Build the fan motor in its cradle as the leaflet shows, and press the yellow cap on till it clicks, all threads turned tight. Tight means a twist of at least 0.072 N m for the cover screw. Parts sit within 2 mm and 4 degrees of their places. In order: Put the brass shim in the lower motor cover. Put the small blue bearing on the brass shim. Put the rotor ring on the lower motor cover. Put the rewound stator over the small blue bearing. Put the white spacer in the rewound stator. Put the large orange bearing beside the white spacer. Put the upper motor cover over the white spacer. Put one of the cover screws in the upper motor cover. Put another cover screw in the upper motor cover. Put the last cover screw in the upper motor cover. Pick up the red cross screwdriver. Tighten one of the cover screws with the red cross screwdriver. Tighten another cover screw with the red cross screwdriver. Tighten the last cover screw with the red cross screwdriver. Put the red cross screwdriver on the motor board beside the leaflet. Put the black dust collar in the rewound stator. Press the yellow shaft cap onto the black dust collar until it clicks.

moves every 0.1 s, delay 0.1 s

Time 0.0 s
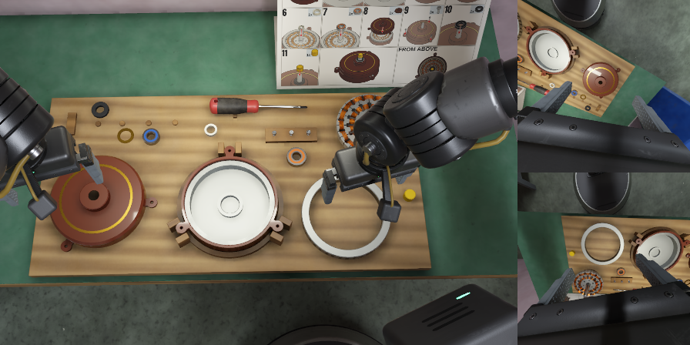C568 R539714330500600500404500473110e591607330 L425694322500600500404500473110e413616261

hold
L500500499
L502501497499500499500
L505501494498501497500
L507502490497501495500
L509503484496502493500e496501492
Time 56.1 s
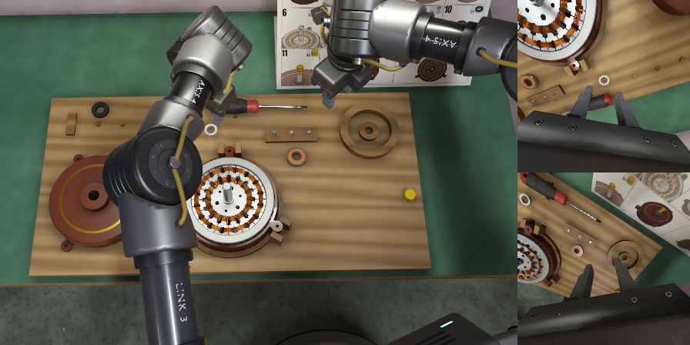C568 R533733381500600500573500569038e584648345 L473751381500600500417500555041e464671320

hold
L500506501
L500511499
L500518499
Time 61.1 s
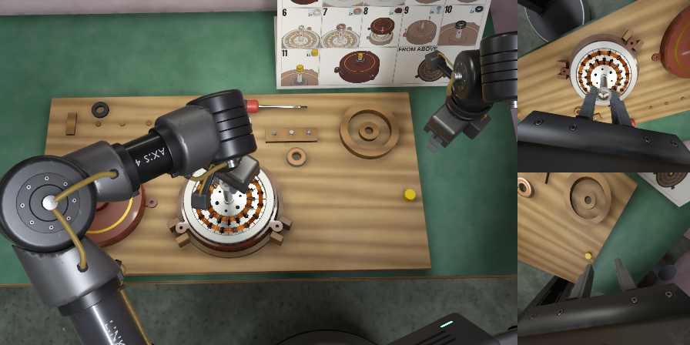C568 R578733359500600499573500569038e634644340 L483738340500600500417500555025e439649301

L499513499
L500516500
L500520500
L500521500
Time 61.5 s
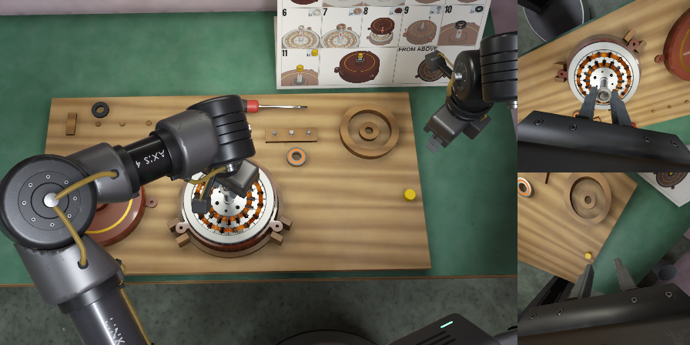C568 R578733359500600500573500569038e634644340 L483743340500600500417500555025e438652303

L500522500
L500521500
L500518500
L500513500e501506503
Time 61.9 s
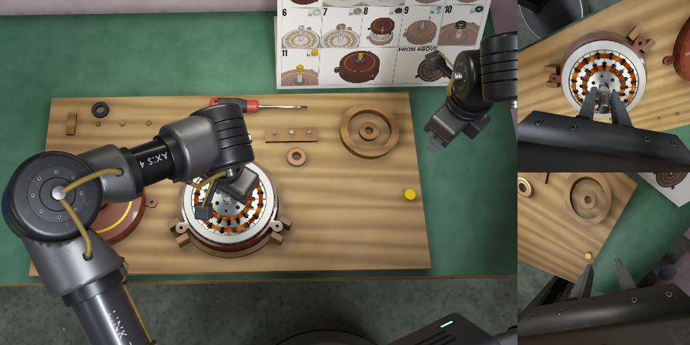C568 R578733359500600500573500569038e634644340 L483752340500600500417500555025e438658306

L500508500
L500505499
hold
hold
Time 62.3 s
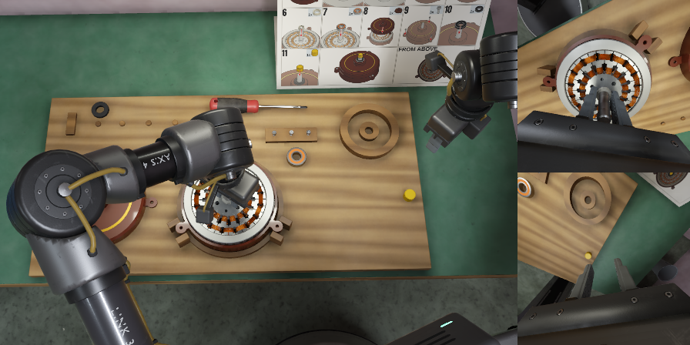C568 R578733359500600499573500569038e634644340 L483756340500600500417500555025e438660307

hold
L500501500500500500515
hold
hold
hold
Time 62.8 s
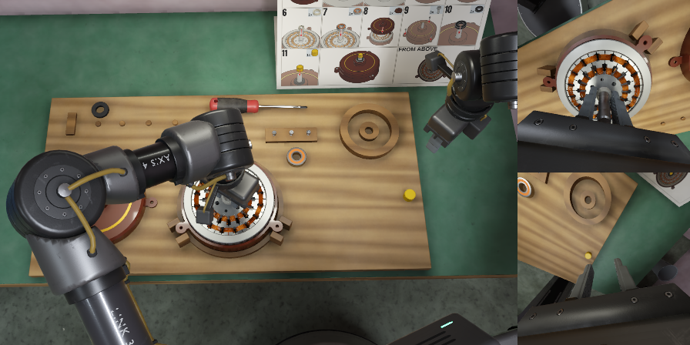C568 R578733359500600500573500569038e634644340 L483756340500600501417500555033e438660307

hold
hold
L500498499
L500494500
L500486500
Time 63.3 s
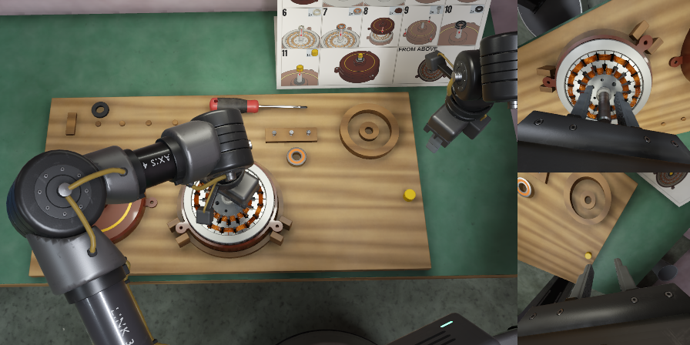C568 R578733359500600499573500569038e634644340 L483756340500600500417500555040e438660307

L500478500
L501470500
L501465500500502500500
L504466503500507500515
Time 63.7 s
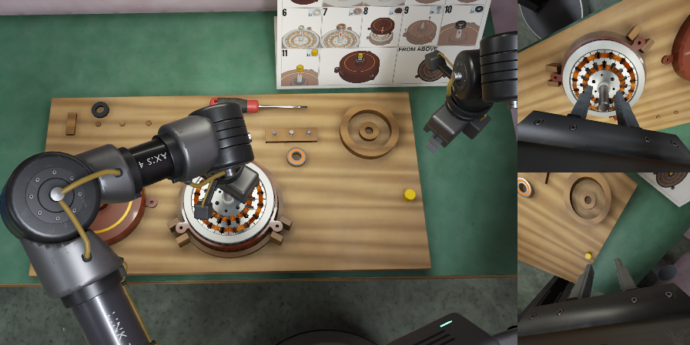C568 R578733359500600499573500569038e634644340 L483748340500600501417500555040e438655305

L508473506500514500500e513479495
L513483510499523500500
L518491514500532500500
L522497516500538500500
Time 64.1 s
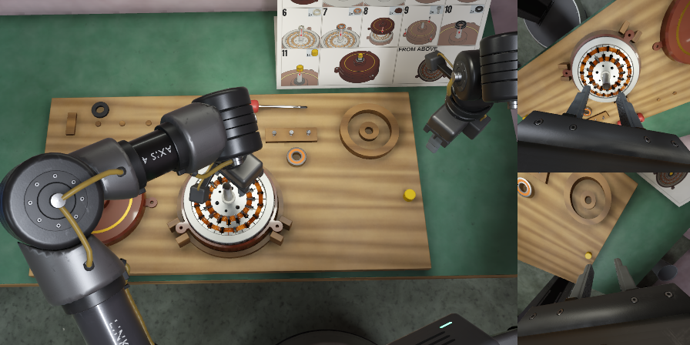C568 R578733359500600500573500569038e634644340 L485737342500600501425500566048e442647302

L523501517500540500500
L522504517500541501500e531496509
L521507516501541500500e530498509
L521510516501542500500e528501509
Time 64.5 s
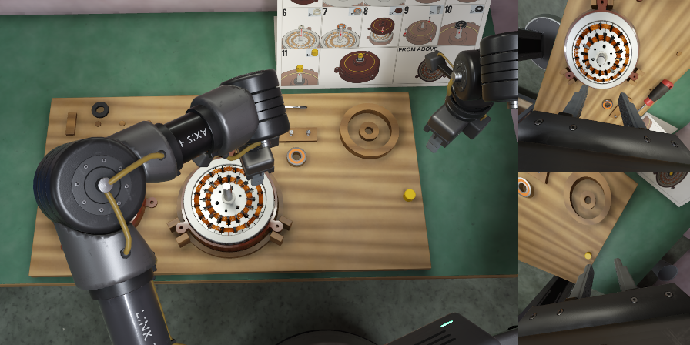C568 R578733359500600499573500569038e634644340 L495737349500600500475500597055e453646306

L520514515500542500500e527505510
L520516515500542500500e528506510
L519515515500541500500e527506508
L520515514501542500500e528507508
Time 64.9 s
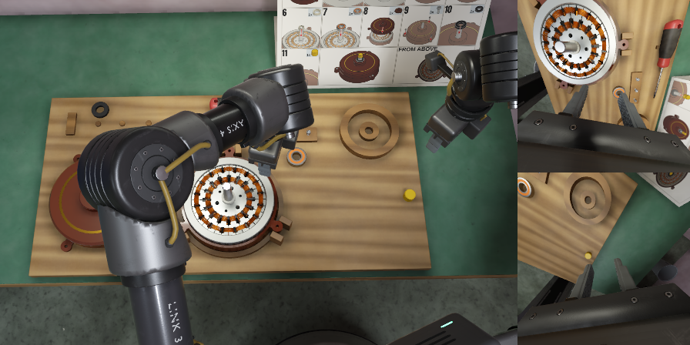C568 R578733359500600500573500569038e634644340 L503742355500600500533500594055e465647310

L520515514501542500500e526511508
L519516514500541500500e521519511
L518517514500539500500e517522511
L515517512501533499500e514520510
